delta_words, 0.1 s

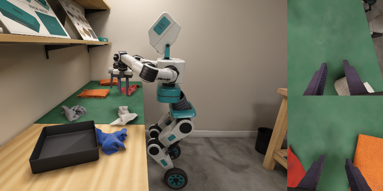R -245 364 1350, -11 98 -13, -99 -11 1, 51. L -135 331 1092, 1 99 10, 99 0 -11, 39. Base. Camera 443, 1 31 95, 100 -2 0

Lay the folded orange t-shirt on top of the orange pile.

R left 40 down 8 away 4 tipnear 2 cw 1 tipleft 2 open 4 L right 0 B500500500
